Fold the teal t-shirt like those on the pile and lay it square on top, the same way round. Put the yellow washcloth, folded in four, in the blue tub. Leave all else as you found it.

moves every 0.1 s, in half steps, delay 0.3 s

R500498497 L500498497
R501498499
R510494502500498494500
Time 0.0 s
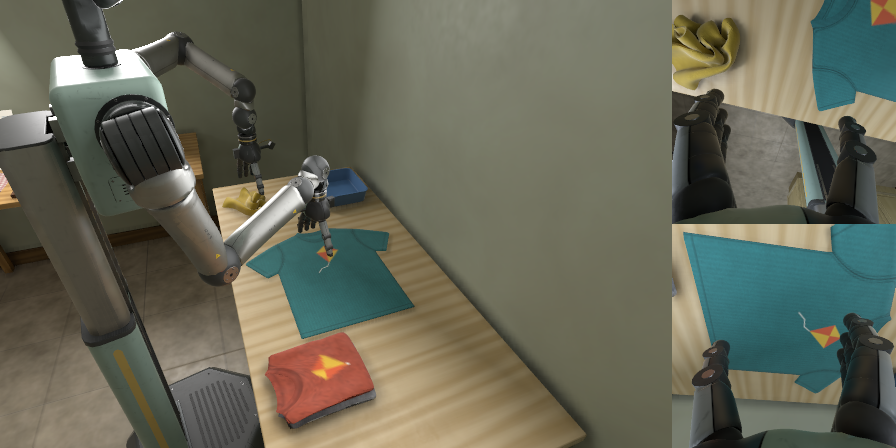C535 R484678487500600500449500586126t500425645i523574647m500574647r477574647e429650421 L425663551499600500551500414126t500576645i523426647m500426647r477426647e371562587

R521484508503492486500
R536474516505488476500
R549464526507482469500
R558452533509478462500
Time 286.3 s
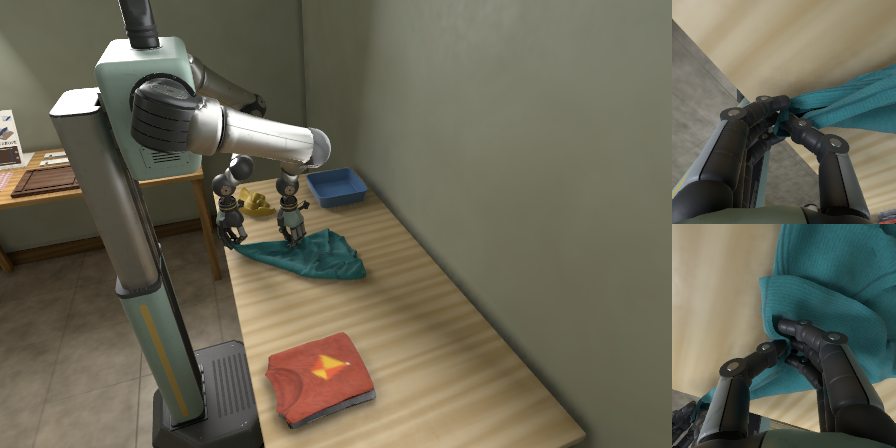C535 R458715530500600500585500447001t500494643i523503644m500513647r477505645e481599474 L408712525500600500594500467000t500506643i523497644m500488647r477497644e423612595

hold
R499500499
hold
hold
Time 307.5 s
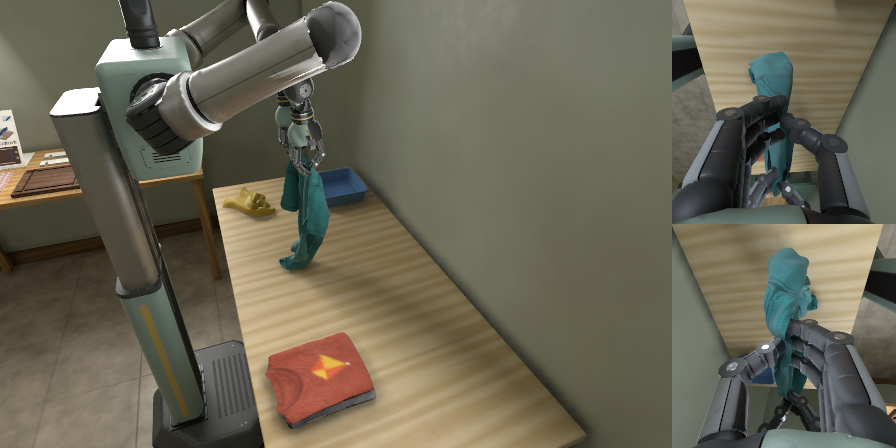C535 R479621497509599509407512466001t500494642i523508644m500513647r477507645e493524423 L468621529513599499593488535000t500505643i523495644m500488647r477496644e431525594

R496464493500500497500e482472487 L496464493500500497500
R496476496e485478492 L499476496
Re493490495
L499498501
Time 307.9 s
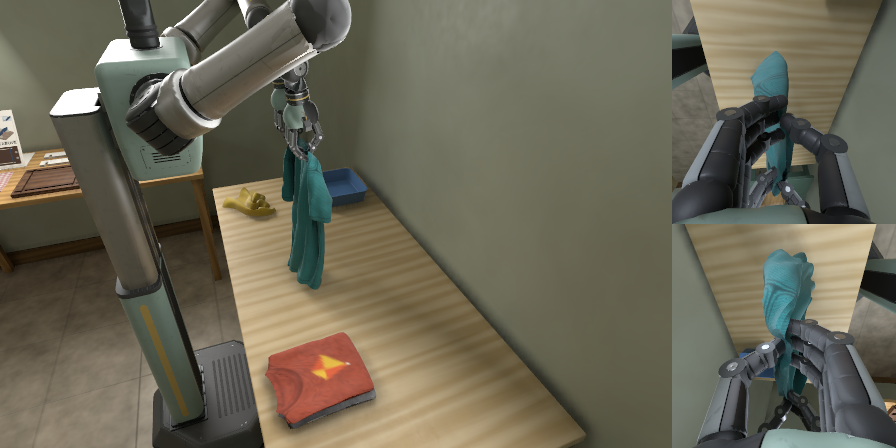C535 R479609495511599510407514466001t500494642i523508644m500513647r477507645e489517420 L467609527515599500593486535000t500505643i523495644m500488647r477496644e426516592

hold
hold
hold
hold
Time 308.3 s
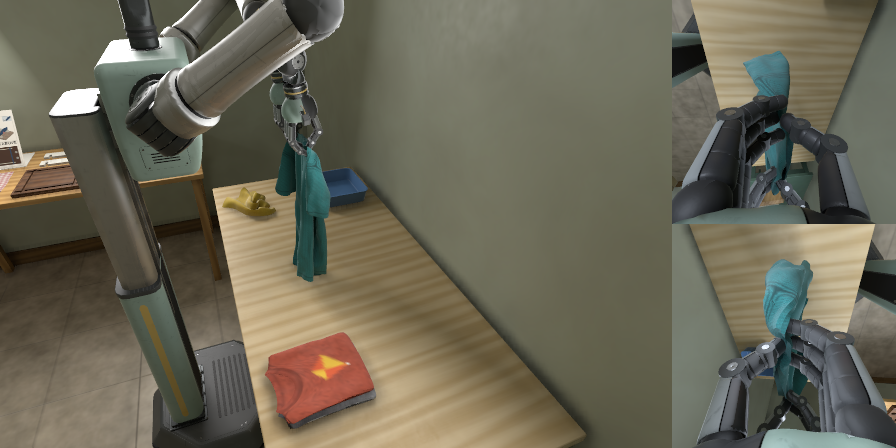C535 R479607495512599509407514467001t500494642i523508644m500513647r477507645e488516419 L467607527516599499593486535000t500505643i523495644m500488647r477496644e425515592

L494498497
R497500500
hold
hold
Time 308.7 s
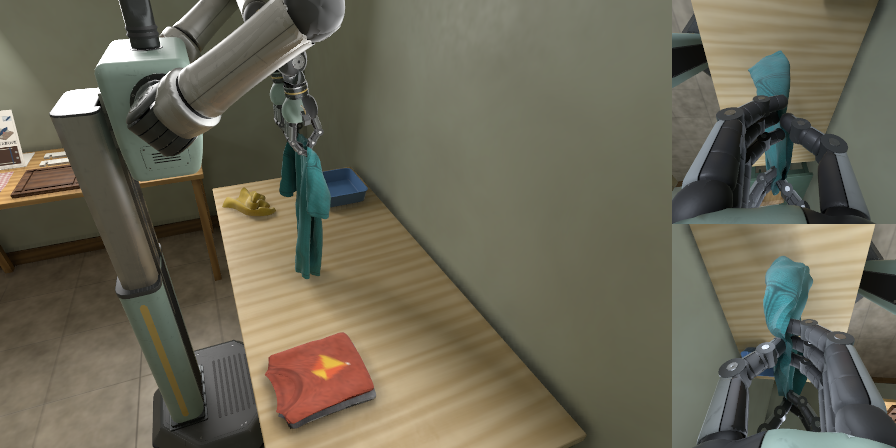C535 R478607495512599509407514467001t500494642i523508644m500513647r477507645e488516419 L467607527516599499593486535000t500505643i523495644m500488647r477496644e425515592

R497498500
hold
hold
hold
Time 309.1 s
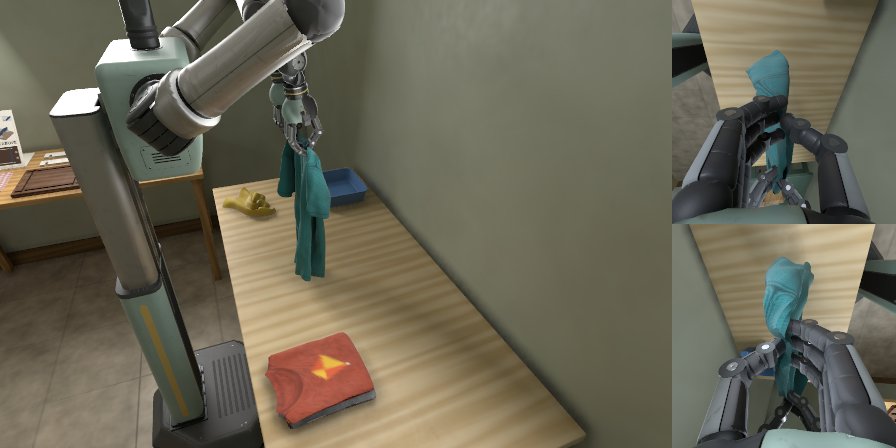C535 R479607495512599509407514467001t500494642i523508644m500513647r477507645e488516419 L467607527516599499593486535000t500505643i523495644m500488647r477496644e425515592

hold
hold
hold
hold
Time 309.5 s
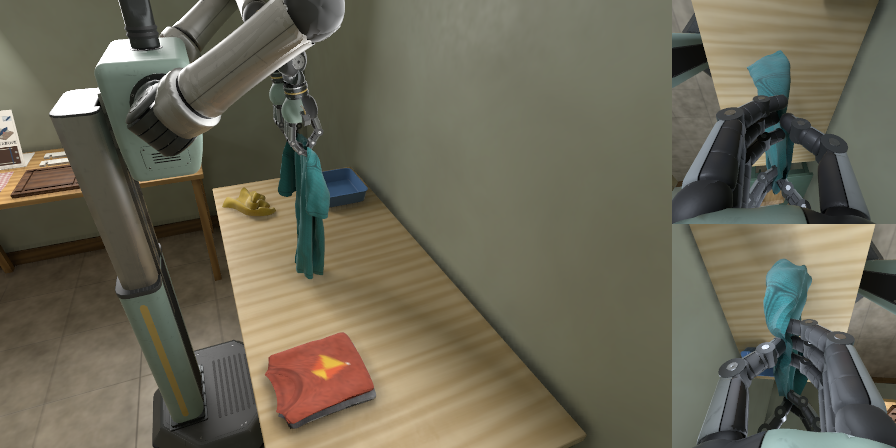C535 R478607495512599509407514467001t500494642i523508644m500513647r477507645e488516419 L467607527516599499593486535000t500505643i523495644m500488647r477496644e425515592

hold
hold
hold
hold
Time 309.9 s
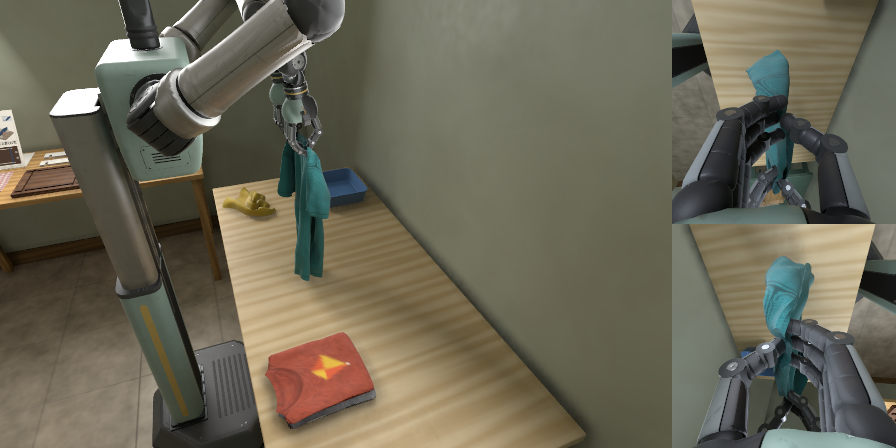C535 R478607495512599509407514467001t500494642i523508644m500513647r477507645e488516419 L467607527516599499593486535000t500505643i523495644m500488647r477496644e425515592

hold
hold
hold
hold
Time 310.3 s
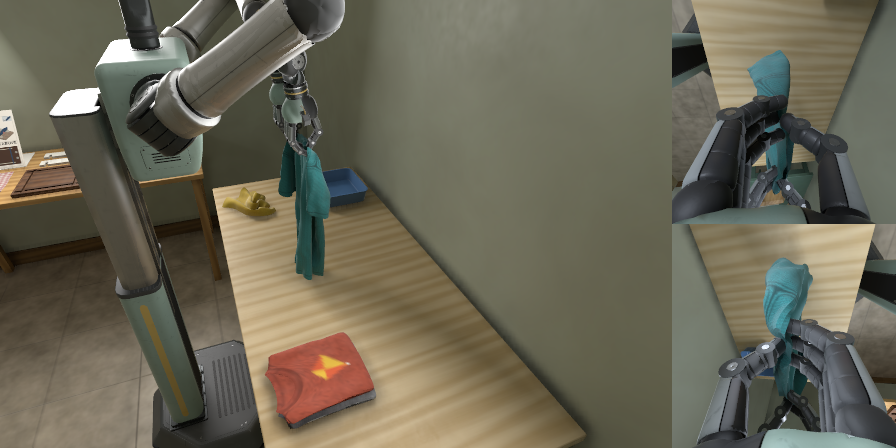C535 R478607495512599509407514467001t500494642i523508644m500513647r477507645e488516419 L467607527516599499593486535000t500505643i523495644m500488647r477496644e425515592

hold
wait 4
B495500500
B484500500
B470500500
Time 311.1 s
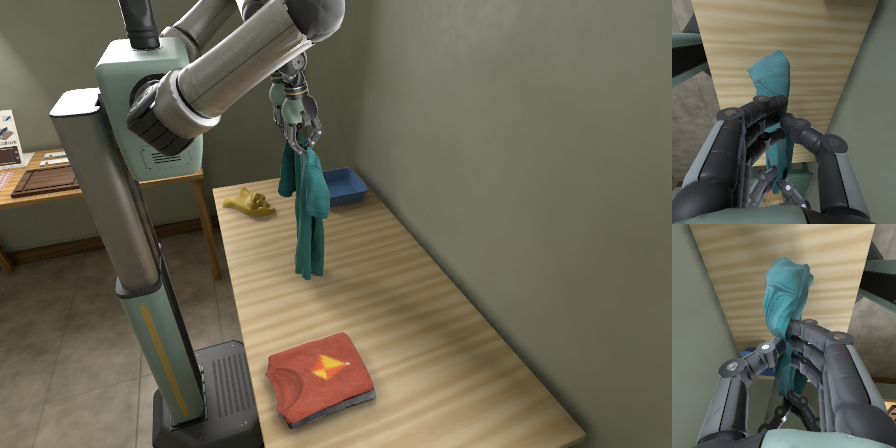C535 R478607495512599509407514467001t500494642i523508644m500513647r477507645e488516419 L467607527516599499593486535000t500505643i523495644m500488647r477496644e425515592

B458500500
B447500500
B441500500
B438500500
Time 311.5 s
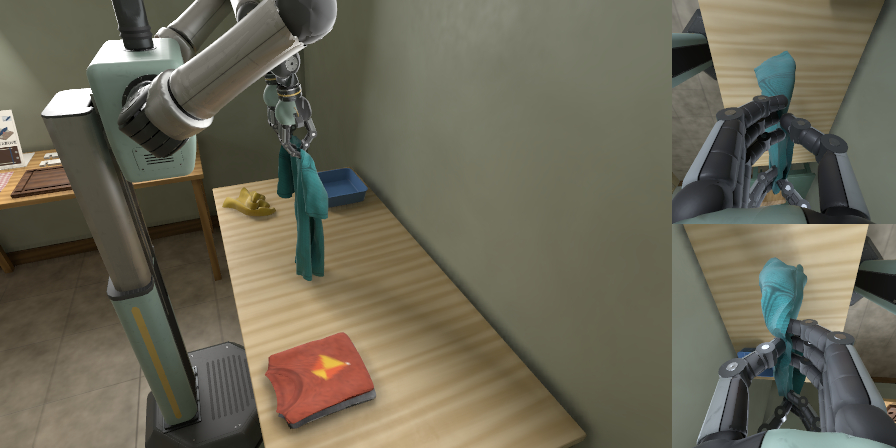C535 R469608492511599509407513467001t500494642i523508644m500513647r477507645e477515415 L457608524515599499593486535000t500505643i523495644m500488647r477496644e414515588

B438500499
B441500499
B449500500
B458500500
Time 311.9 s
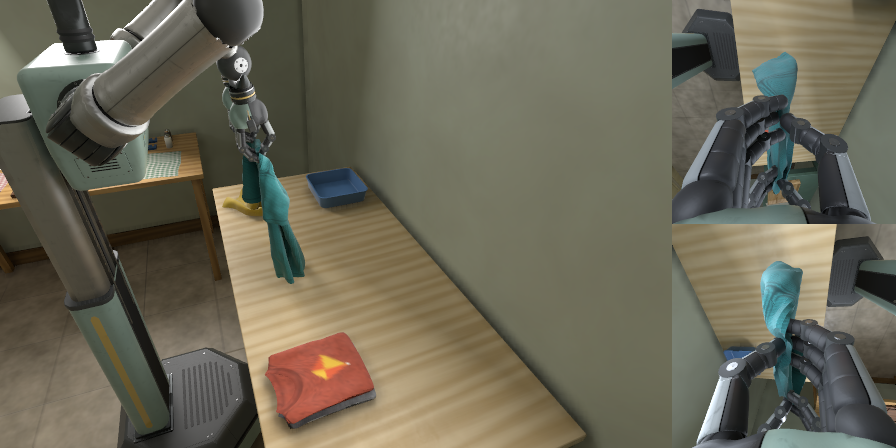C535 R442607482512599510407514467001t500494642i523508644m500513647r477507645e452516406 L430607514516599499593485535000t500505643i523495644m500488647r477496644e389515579

B468500500
B481500500
hold
hold
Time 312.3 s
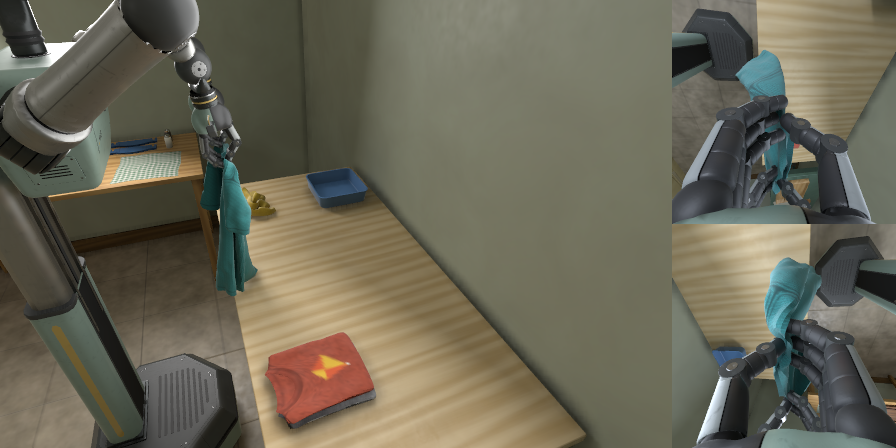C535 R424607475512599510407514467001t500494642i523508644m500513647r477507645e435516400 L413607507516599499593485535000t500505643i523495644m500488647r477496644e372516572

hold
hold
hold
hold
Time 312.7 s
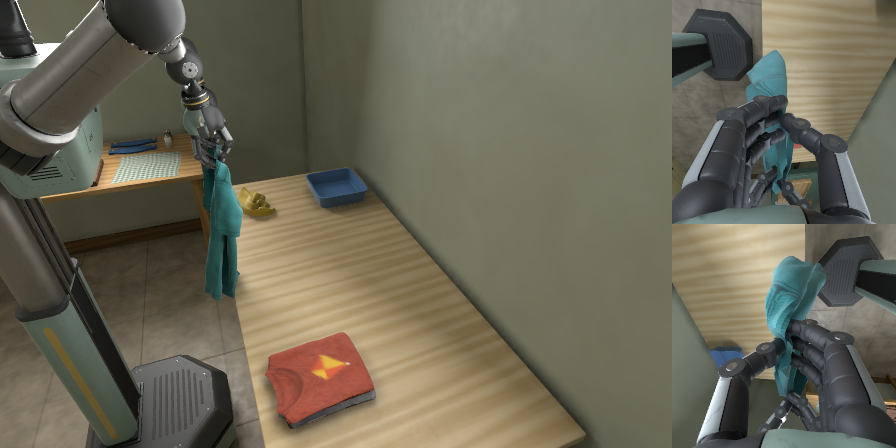C535 R424608475511599509407514467001t500494642i523508644m500513647r477507645e433516399 L413607507515599499593486535000t500505643i523495644m500488647r477496644e370516572

hold
hold
hold
hold
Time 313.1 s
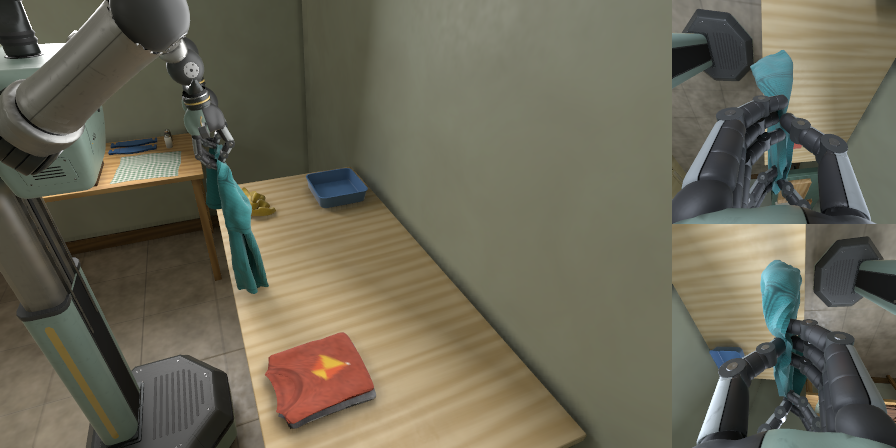C535 R423607475512599510407514467001t500494642i523508644m500513647r477507645e433515399 L411607507516599499593485535000t500505643i523495644m500488647r477496644e370515571

hold
hold
R504506502 L504506502
R520516506 L518518508
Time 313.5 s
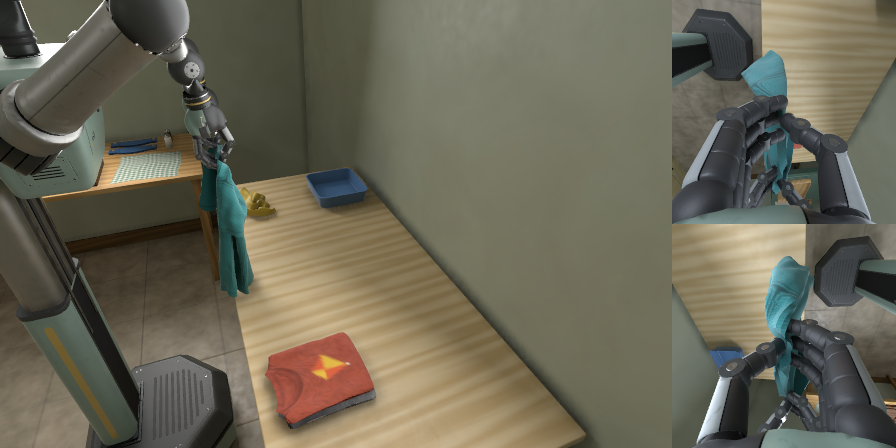C535 R424607475511599509407514467001t500494642i523508644m500513647r477507645e433516399 L412607507515599499593486535000t500505643i523495644m500488647r477496644e370516572

R538530514 L538532514
R550540519 L550540519501500501500
R553546519 L553544522
R549544517500500500500 L550544519
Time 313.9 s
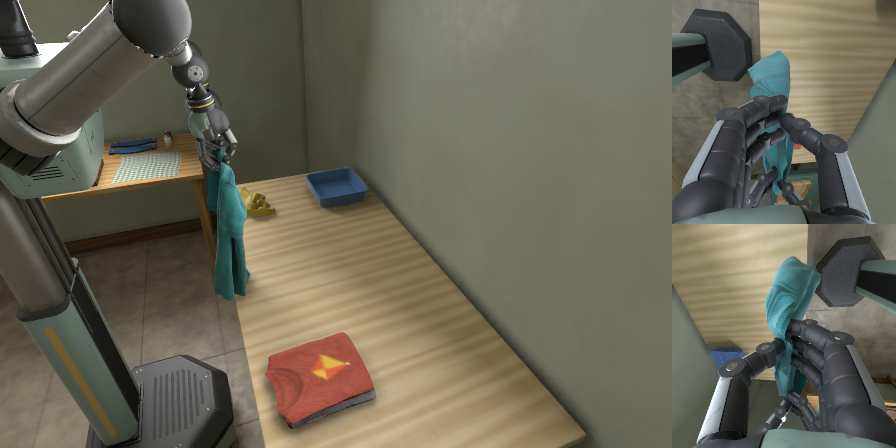C535 R428611477512599509407514467001t500494642i523508644m500512647r477507645e435518401 L416611508515599499593486535000t500505643i523495644m500488647r477496644e373518572

R545544516500500500500 L545546516500500500500
R543546517501500501500e515528522 L542546516e526528493
R545548516500500503500e513528523 L543546517500500500500
R546548515e515534525 L546548517499500501500
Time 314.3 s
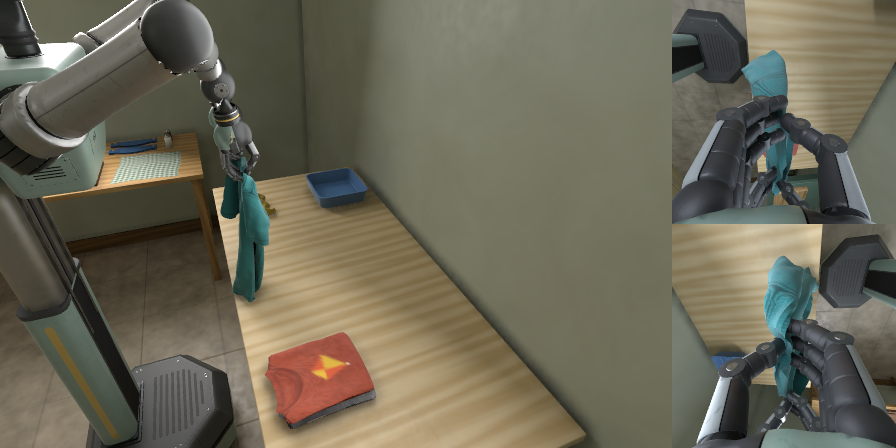C535 R440621481510599509407513467001t500494642i523508644m500512647r477507645e439526405 L428621513514599500593487534000t500505643i523495644m500488647r477496644e379526571

R546550517500500500500 L546550517
R546550517500500500500 L546550517
R546548517 L545550519500500500500
R545548516500500500500 L543548517500500503500
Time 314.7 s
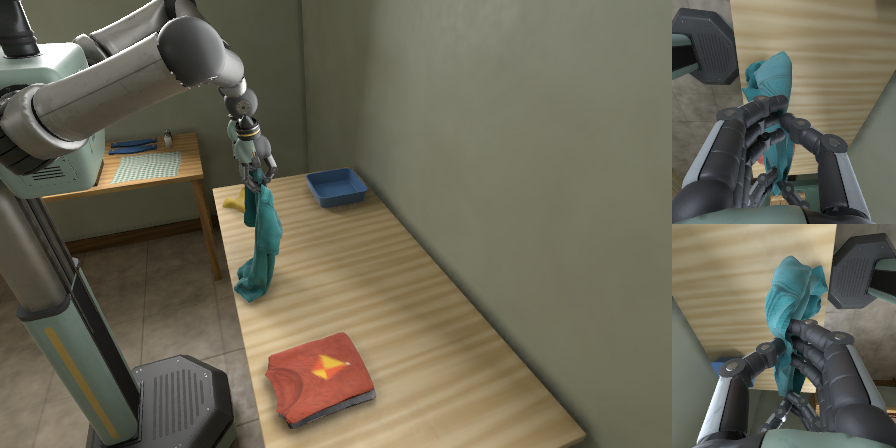C535 R450632485509599508406511466001t500494642i523508644m500513647r477507645e442532410 L438632517512599499593489534000t500505643i523495644m500488648r477496644e384532569

R545548516500500503500 L545548516
R545548516 L546548517
R545548516 L546548517500500500500
R545548516500500500500 L543548517
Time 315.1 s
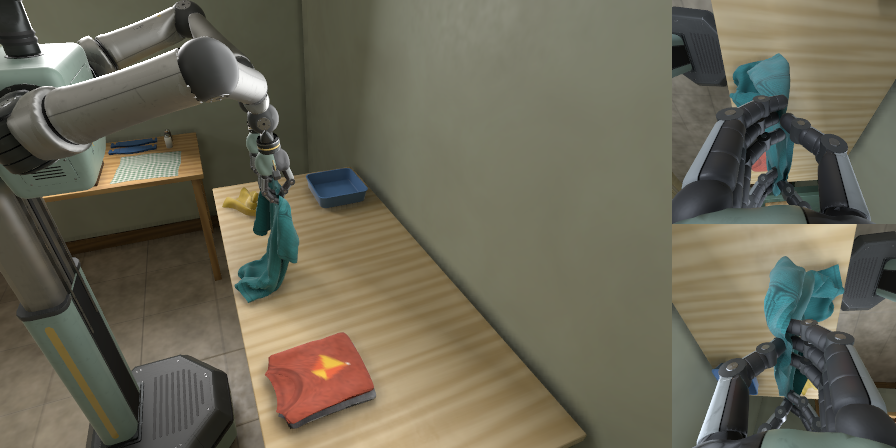C535 R460643489507599508406509466001t500494642i523508644m500513647r477507645e445540416 L448643520510599498593491534000t500505643i523495644m500488648r477496644e390540566

R545548516 L543548517500500500500
R543548517500500500500 L545548519
R540546514500500500500 L542544516499500501500
R536538513500500500500 L536540513
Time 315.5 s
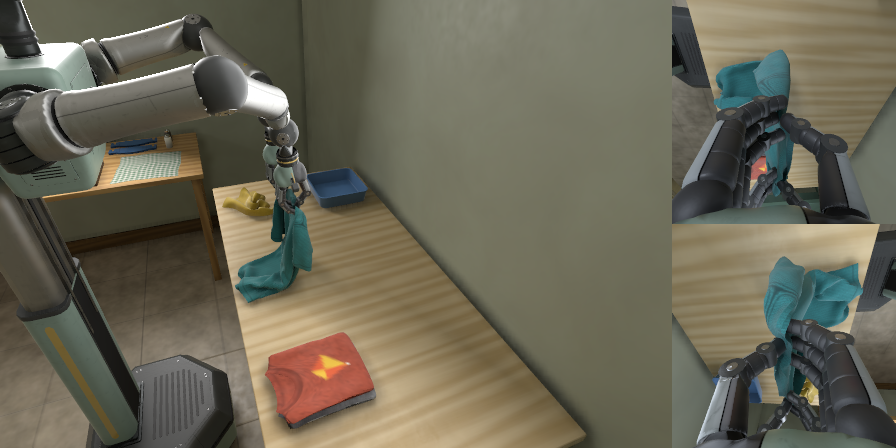C535 R471654492506600508406508466001t500494642i523508644m500513647r477507645e446548423 L459654524509600498594492535000t500505643i523495644m500488648r477496644e395548561

R528528510500500500500 L526530511
R517520506 L517520506
R507510502500500500500 L508508503
hold
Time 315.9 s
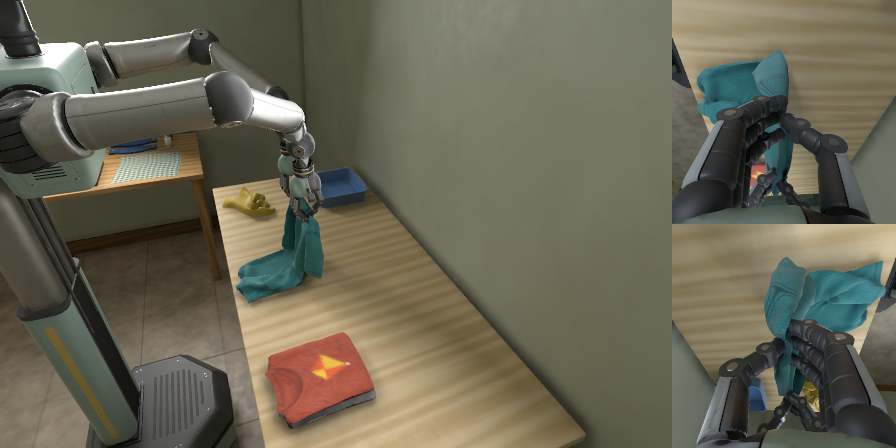C535 R479663495505600507406507466001t500494642i523508644m500513647r477507645e445556430 L467663527508600497594494535000t500505643i523495644m500488648r477496644e400556555

hold
hold
R499498499
hold
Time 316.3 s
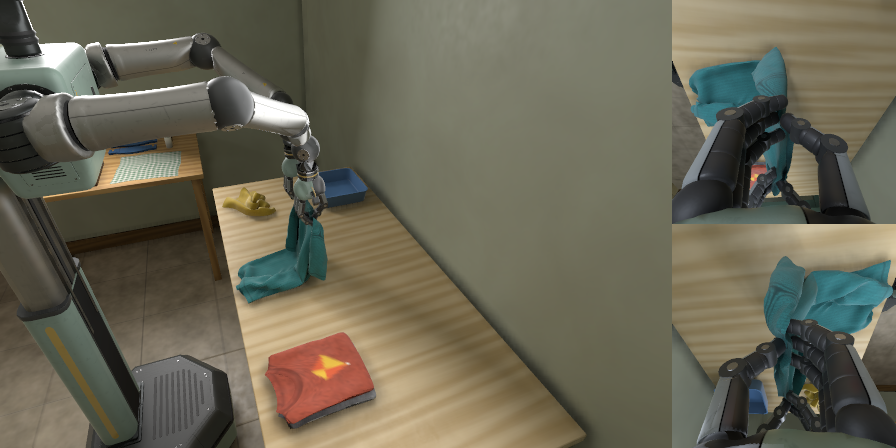C535 R480665496504600507406507466001t500494642i523508644m500513647r477507645e445557432 L469665528508600497594493535000t500505643i523495644m500488648r477496644e400557554

hold
hold
hold
hold
hold
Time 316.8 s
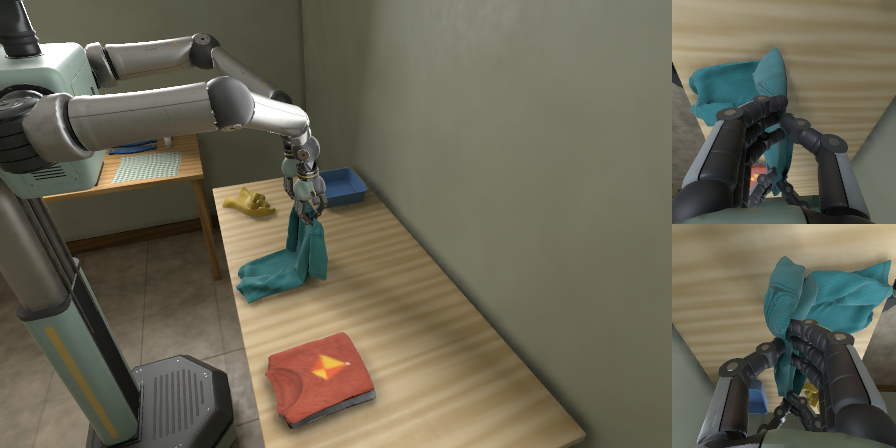C535 R480665496505600507406507466001t500494642i523508644m500513647r477507645e445557432 L469665528509600497594493535000t500505643i523495644m500488648r477496644e400557554

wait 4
R496498498 L496498498
R494498497 L493498498 B501500500
R492498497 L493498498e503496492 B502500500
R492498497e498496504 L492498497e503496492 B504500500
R490498495 L489498497 B505500500
R489498497 L486498497 B506500500
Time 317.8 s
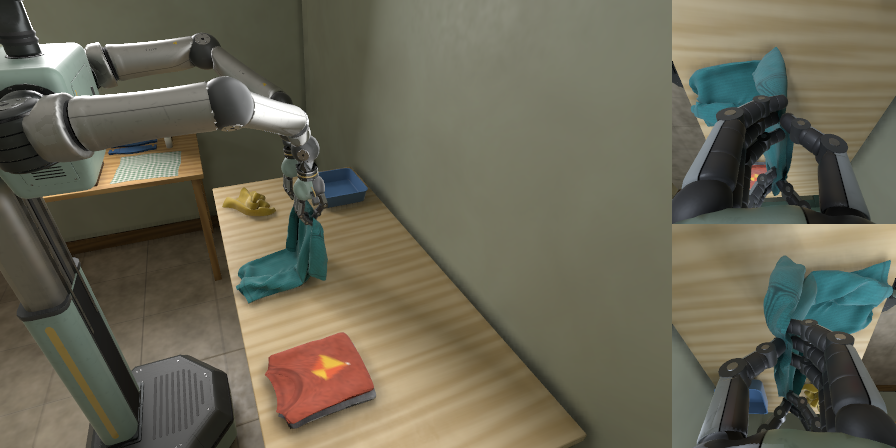C535 R480665496505600507406507466001t500494642i523508644m500513647r477507645e445557431 L468665528509600497594493535000t500505643i523495644m500488648r477496644e400557554

R485498495 L485498495 B506500500
R483496494 L483498494 B507500500
R482496492 L482498492 B509500500
R481498491 L479498492 B510500500
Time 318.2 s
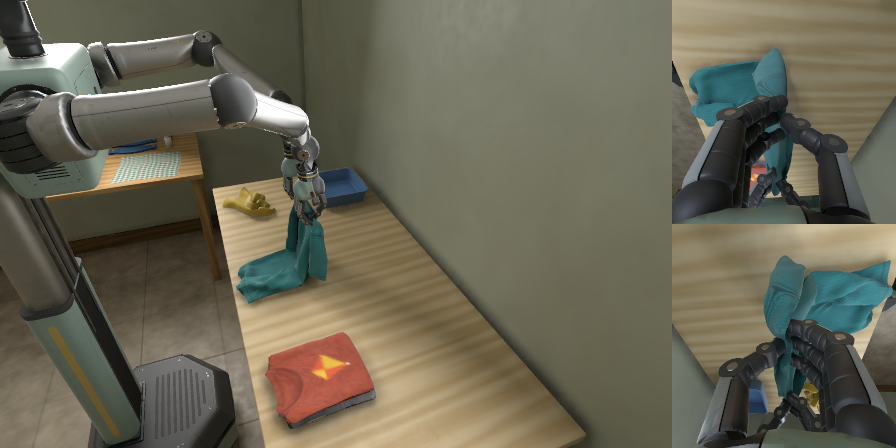C535 R480665496504600507406507466001t500494642i523508644m500513647r477507645e448556431 L469665528509600497594493535000t500505643i523495644m500488648r477496644e402556557

R479500492 L479498492 B511500500
R476500492 L476500492 B511500500
R475498491 L475498491 B512500500
R474498489 L473498492 B513500500
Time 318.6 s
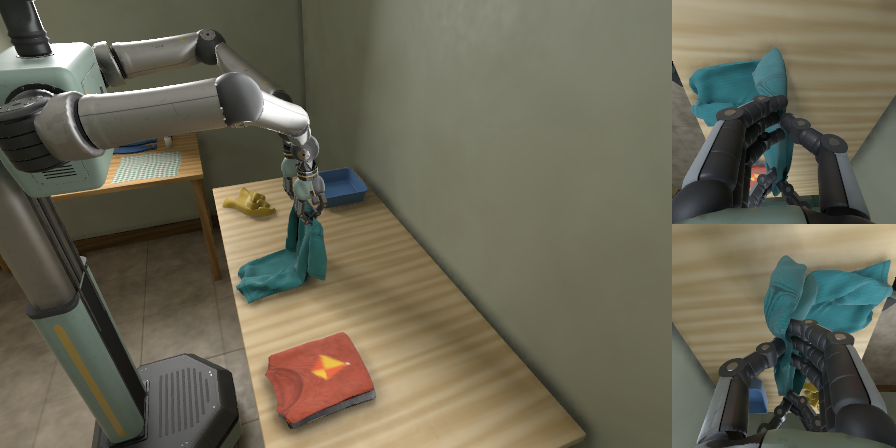C535 R480665496505600507406507466001t500494642i523508644m500513647r477507645e452555430 L469665528509600497594493535000t500505643i523495644m500488648r477496644e405555560

R472496490 L472498490 B514500500
R472498490 L471500489 B514500500
R471500489 L471498489 B515500500
R469498487 L471498489 B515500500
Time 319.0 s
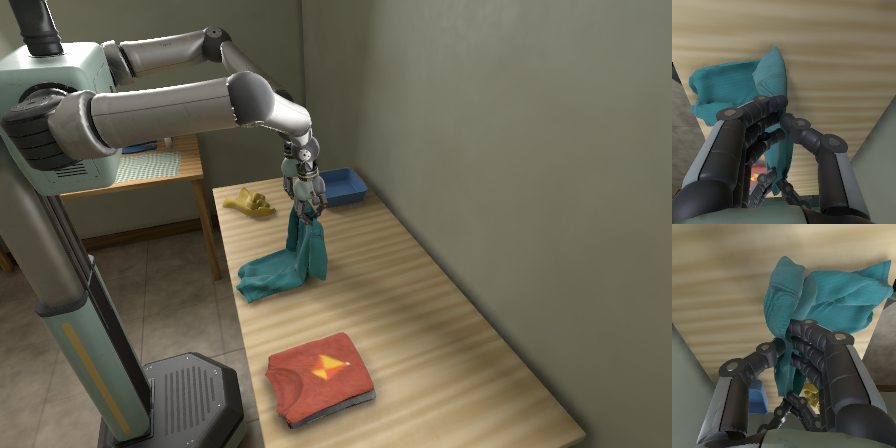C535 R480665496505600507406507466001t500494642i523508644m500513647r477507645e458554429 L469665528509600497594493535000t500505643i523495644m500488648r477496644e408554565

R469498487 L468498489 B516500500
R468498489 L467498487 B516500500
R467498487 L467498487 B517500500
R467498487 L467498487 B517500500
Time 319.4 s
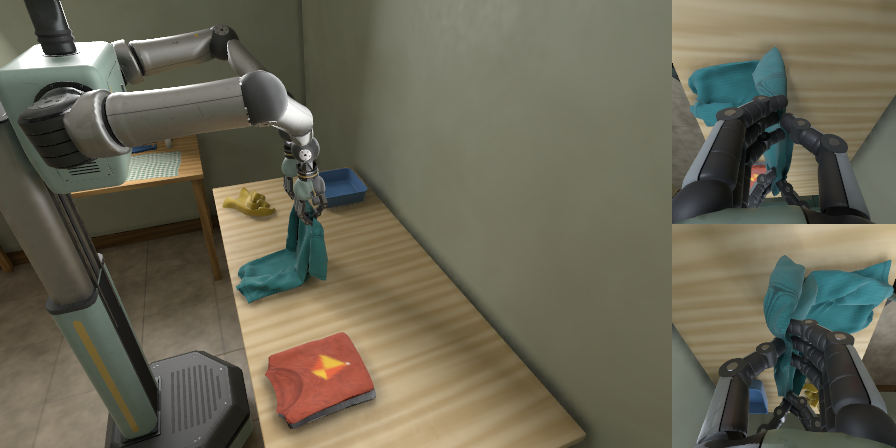C535 R481665496505600507406507466001t500494642i523508644m500513647r477507645e465554428 L469665528509600498594493535000t500505643i523495644m500488648r477496644e413554570

R467498487 L467498487 B517500500
R467498487 L467498487 B517500500
R467498487e500496494 L467498487 B518500500
R467498487e500494494 L465498489499500501500 B518500500
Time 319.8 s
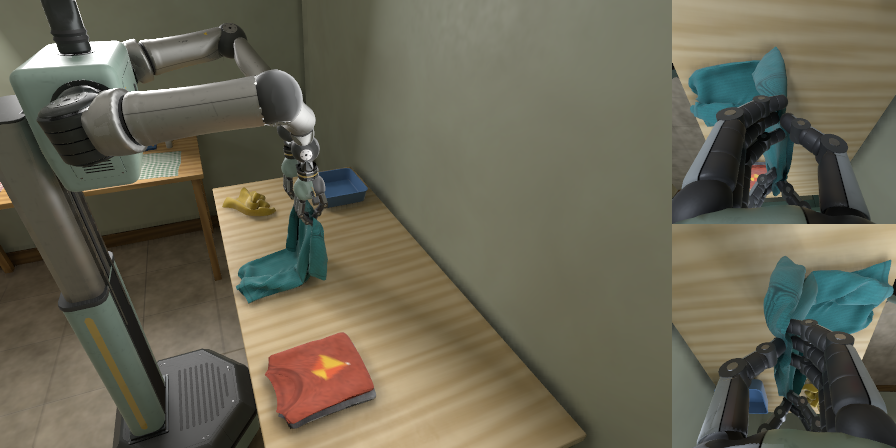C535 R481665496505600507406507466001t500494642i523508644m500513647r477507645e472553428 L469665528509600498594493535000t500505643i523495644m500488648r477496644e418553574

R467500487 L468500489 B517500500
R467500487 L467500487 B516500500
R467498487 L467498487e499496501 B517500500
R467496487 L468496489 B517500500
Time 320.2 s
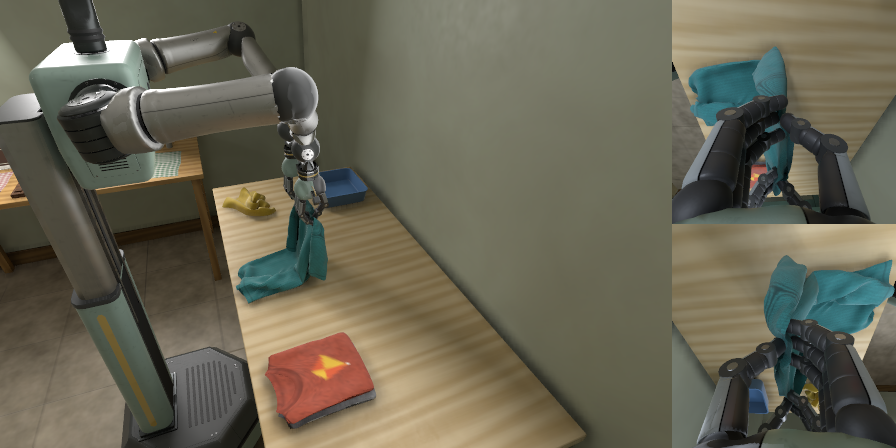C535 R481665496505600507406507466001t500494642i523508644m500513647r477507645e479552428 L469665528508600497594493535000t500505643i523495644m500488648r477496644e424553579

R468498489 L468498489 B516500500
R471500489 L468500489 B515500500
R471500489 L469498487 B515500500
R471498489 L471498489 B515500500
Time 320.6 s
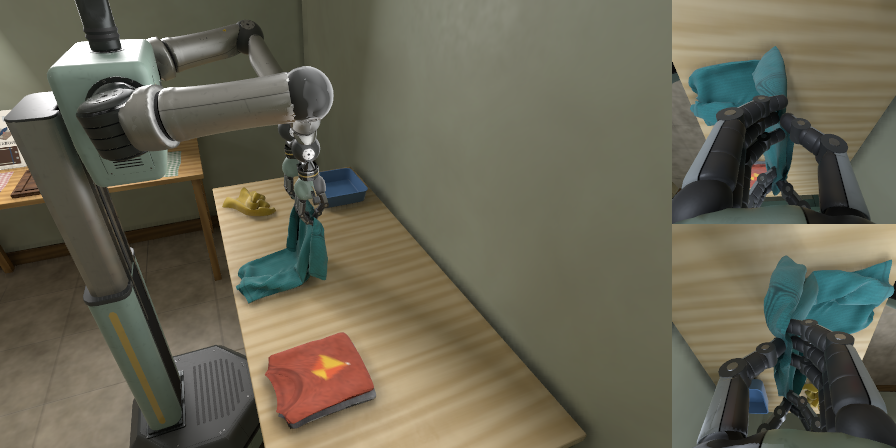C535 R481665496505600507406507466001t500494642i523508644m500513647r477507645e486552429 L469665528508600497594493534000t500505643i523495644m500488648r477496644e430552582

R471498489 L472500490 B514500500
R475498491 L474498489 B513500500
R475498491 L474498489 B513500500
R475498491 L476498492 B512500500
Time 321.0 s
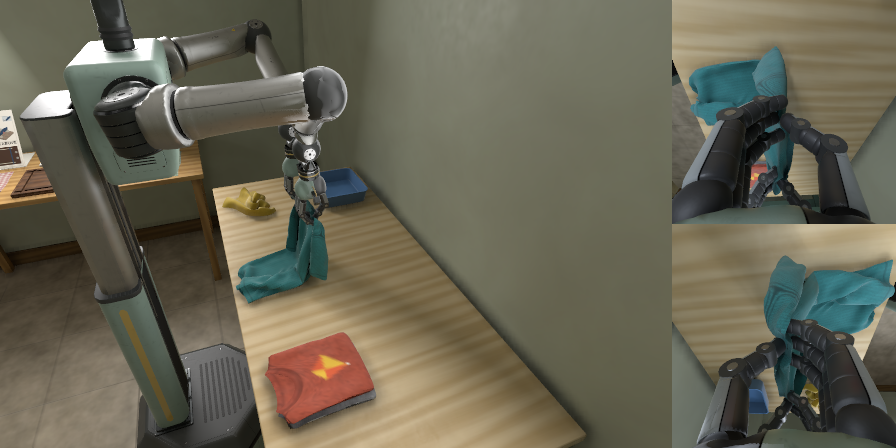C535 R481665496505600507406507466001t500494642i523508644m500513647r477507645e492553430 L470665528508600497594493535000t500505643i523495644m500488648r477496644e436552585

R478498491 L479498492 B511500500
R480498494 L479498492 B510500500
R480498494 L480498494 B509500500
R482498495e500496503 L483500494 B508500500
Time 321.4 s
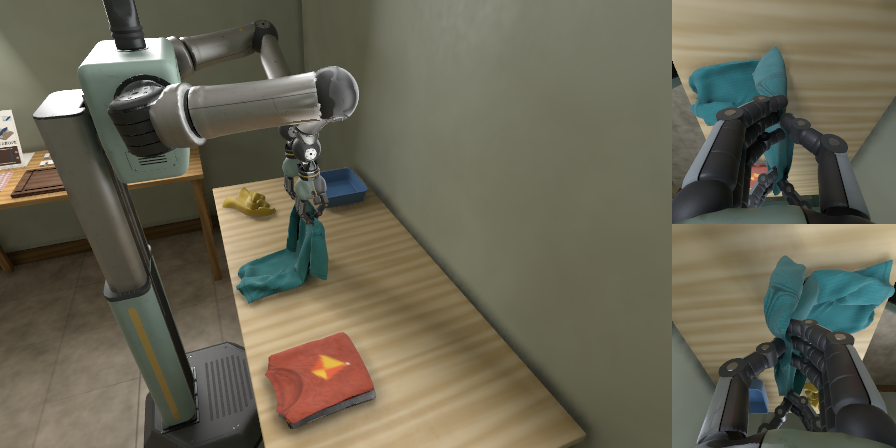C535 R481665496505600507406507466001t500494642i523508644m500513647r477507645e497553432 L470665528508600497594493535000t500505643i523495644m500488648r477496644e440553587

R485498495e500496500 L485500495 B507500500
R487498495e500498500 L485498495 B506500500
R489500494 L489498497 B505500500
R490498495 L492498497 B504500500
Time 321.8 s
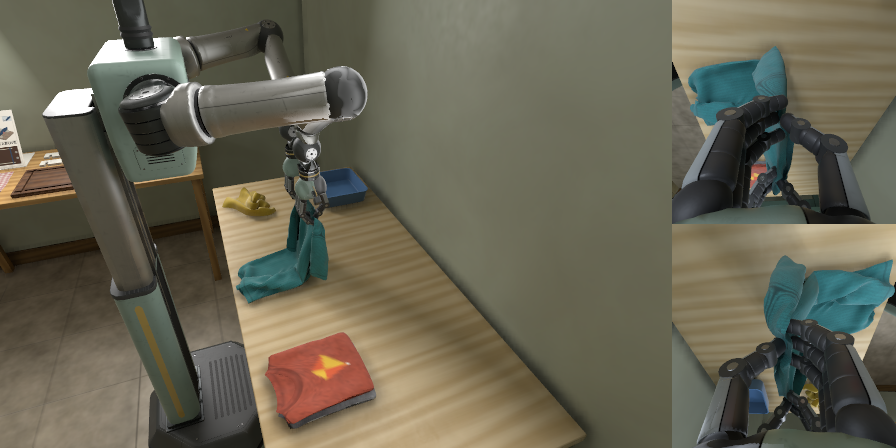C535 R482665496505600507406507466000t500494642i523508644m500513647r477507645e500552433 L470665528508600497594493534000t500505643i523495644m500488648r477496644e444553589

R492500497 L492498497 B503500500
hold
R496498498 L496498498
hold
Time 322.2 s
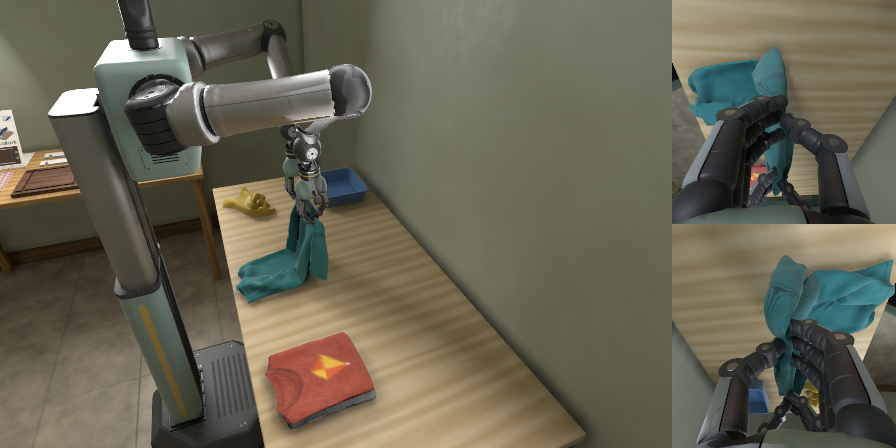C535 R482665496505600507406507466000t500494642i523508644m500513647r477507645e502552434 L470665528508600497594493534000t500505643i523495644m500488648r477496644e445553589

hold
hold
hold
hold
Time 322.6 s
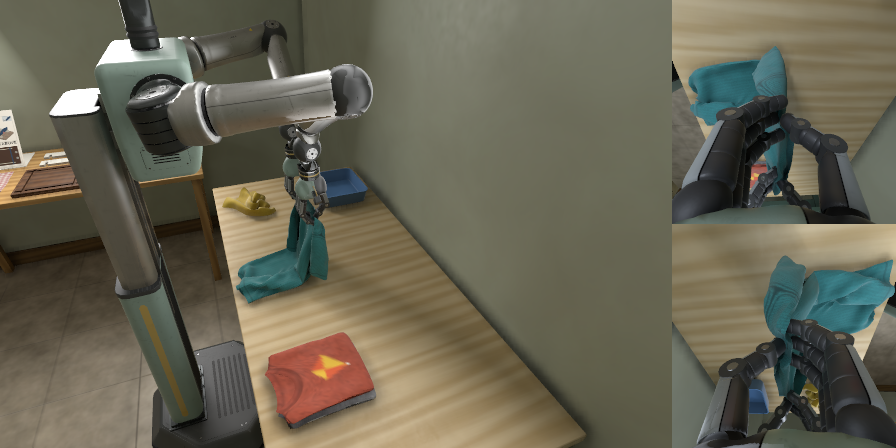C535 R481665496505600507406507466000t500494642i523508644m500513647r477507645e502552434 L470665528508600497594493534000t500505643i523495644m500488648r477496644e446553589

hold
R507506502 L507506502
R517516506 L518516508
R529528511 L531528513
R540536514 L539536516
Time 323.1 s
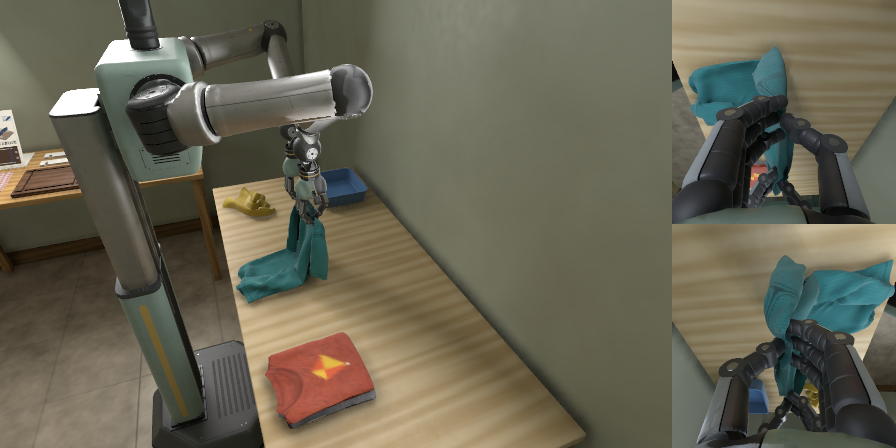C535 R482665496505600507406507466000t500494642i523508644m500513647r477507645e502553434 L470665528508600497594493534000t500505643i523495644m500488648r477496644e446553589

R545540516501500501500 L543538514499500501500
R542538516 L542538516
R540540514499500501500 L542540516500500500500
R540540514 L539540516501500501500
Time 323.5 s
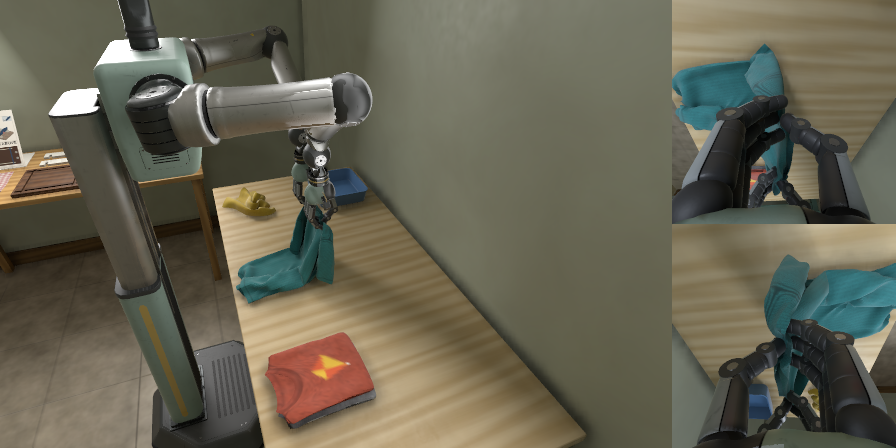C535 R490673500504600507406506466000t500494642i523508644m500513647r477507645e502558435 L479673531507600497594494534000t500505643i523495644m500488648r477496644e447559588

R540540514501500501500 L542540516
R540540514501500501500 L542540516499500501500
R542540513499500501500 L542540516499500501500e512526478
R542542516500500503500e495548524 L539542516500500503500
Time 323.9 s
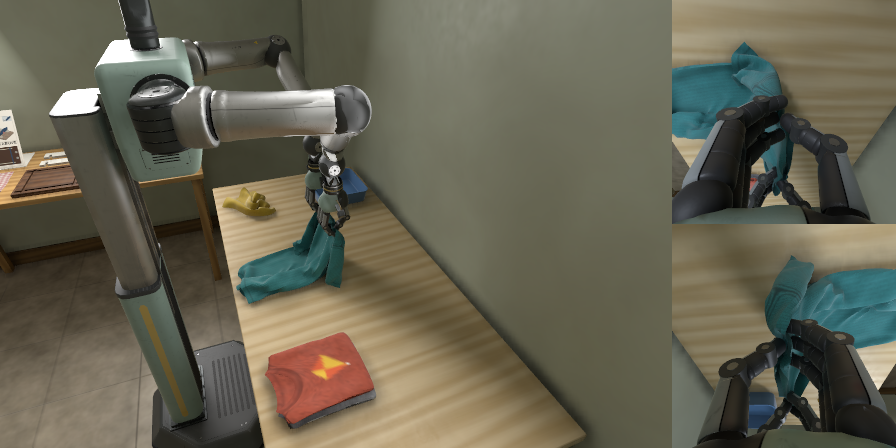C535 R500682503502600507406504466000t500494642i523508644m500513647r477507645e502565439 L488682535506600497594496534000t500505643i523495644m500488648r477496644e449565585

R540542517500500503500e492548524 L539542516500500503500
R539542513499500501500e489540529 L539542516499500501500
R538542514499500501500 L540542514499500501500
R536544513500500503500 L538544514
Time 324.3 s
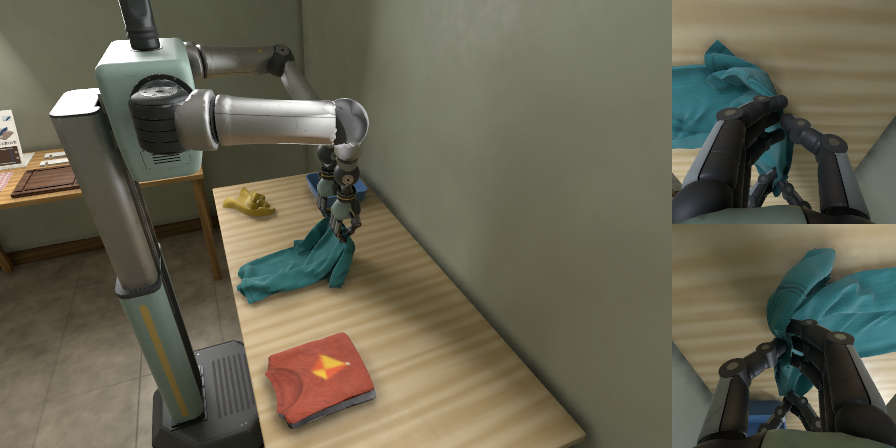C535 R509692506500600506406502466000t500494642i523508644m500513647r477507645e501573443 L497691538503600496594499534000t500505643i523495644m500488648r477496644e452571580

R536544513 L536544513500500500500e507556463
R536544513 L535544514e506560462
R533546513 L532546514
R532546511e467560547 L533546513
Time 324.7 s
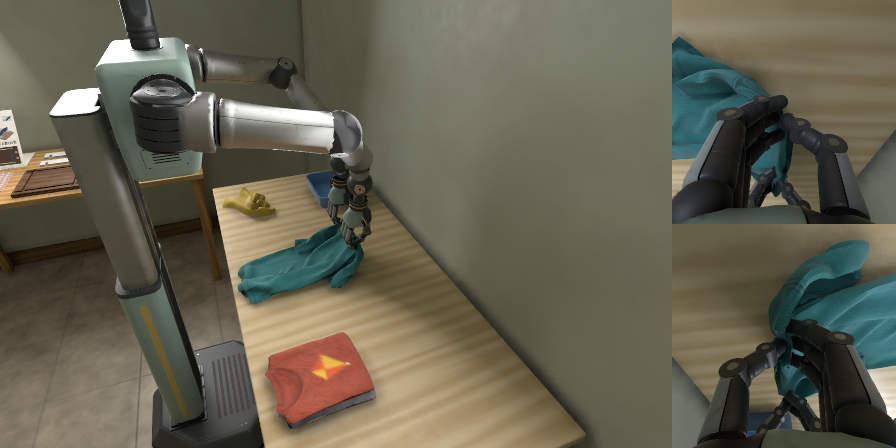C535 R518701509498600505406500465000t500494642i523508644m500513647r477507645e498581451 L506701541502600495594500534000t500505643i523495644m500488648r477496644e454581573

R529544511e458562549 L529544511e502562438
R525540507e455562555 L525540509e497566432
R520530506499500499500e451556553 L517532509e496558430
R513520505e456544546 L513518505501500499500e495544436
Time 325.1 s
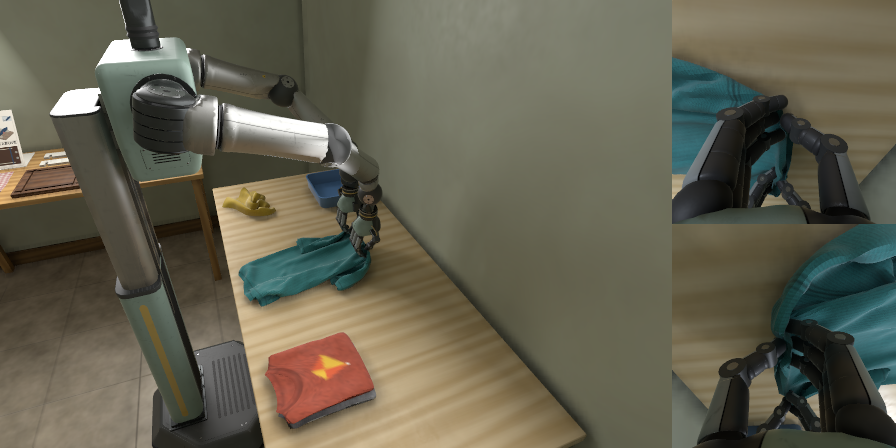C535 R525712512497600505406499465000t500494642i523508644m500513647r477507645e492592460 L514712544502600495594500534000t500505643i523495644m500488648r477496644e455592562

Re469526529 L503506503e497526459
L497500500e498510480
hold
hold
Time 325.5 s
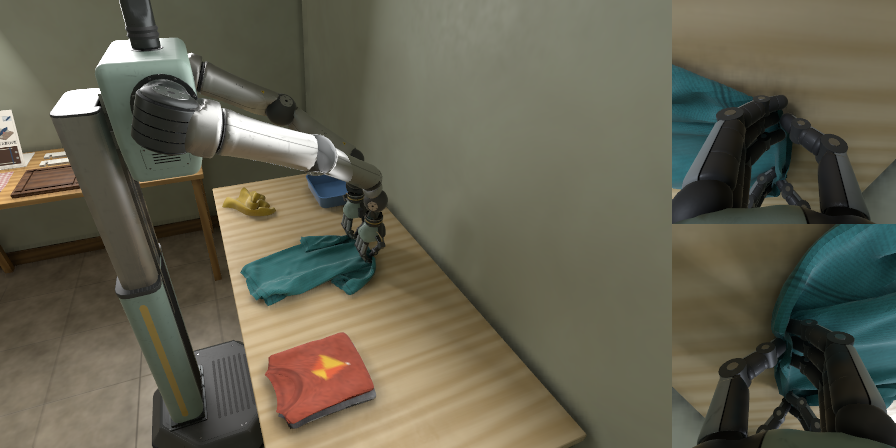C535 R529717514498600505406500465000t500494642i523508644m500513647r477507645e484601468 L517717545501600495594500534000t500505643i523495644m500488648r477496644e454601552

hold
hold
R497496494 L494494500
L493494501
R496494496
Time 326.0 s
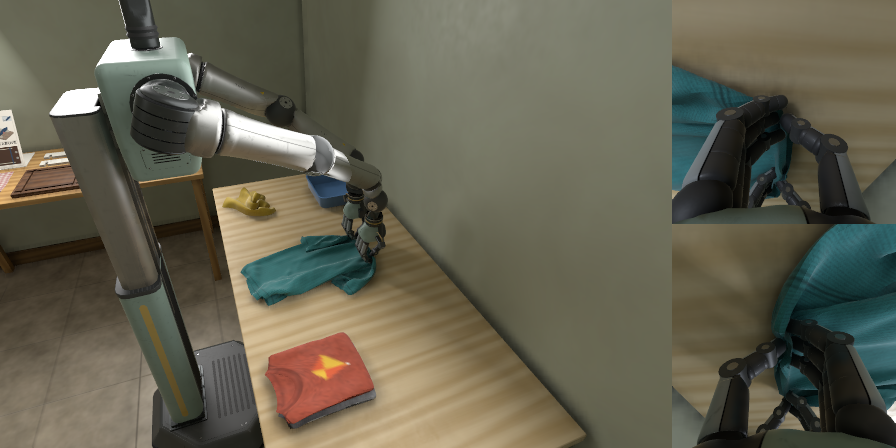C535 R529717514498600505406500465000t500494642i523508644m500513647r477507645e484601469 L518717546502600495594500534000t500505643i523495644m500488648r477496644e454601552

hold
L494496500
hold
R497500497t500505497i500499500m500492497 L496500501t500494497i500499501m500509497r500500501
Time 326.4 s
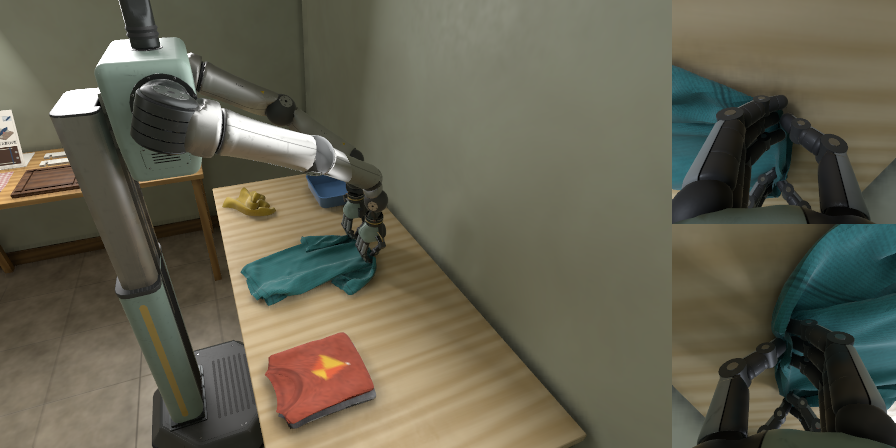C535 R529717514498600505406500465000t500494642i523508644m500513647r477507645e484601468 L517717546502600495594500534000t500505643i523495644m500488648r477496644e454600553

R499504499t500498500i500503501m500497498r500503501 L500504503t500502500i500495502m500504498r500495501
R501502501501502499500t500493502i500505502m500500499r500506501 L504500502t500507502i500494503m500502499r500493502
R504494502502502496500t500487503i500509502m500505500r500510502 L506492503501500499500t500512502i500491502m500497499r500489501
R503490497502500496500t500491502i500504501m500502500r500505501 L501490501502500496500t500509502i500496501m500500499r500495501
R499486496t500490501i500505501m500504500r500506501 L497488500t500508501i500495500m500496500r500495501
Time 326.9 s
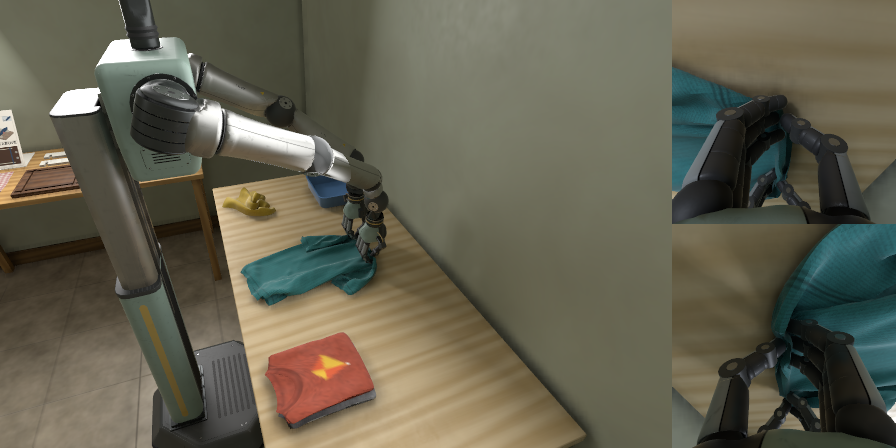C535 R530718514498600505406500465002t500493643i523509645m500512647r477509645e481603471 L518718546502600495594500534000t500506643i523492645m500488647r477494645e453603548

R494486497501500499500t500496500i500502500m500501500r500502500 L494486503t500503500i500498500m500498500r500498500
R494484497t500495500i500505500m500505500r500505500 L494484500t500505500i500495500m500495500r500495500
R496484496500500497500t500498500i500503500m500503500r500502500 L494484500500500497500t500503500i500497500m500497500r500497500
R496484496t500495500i500506500m500505500r500505500 L493484498t500506500i500495500m500495500r500495500
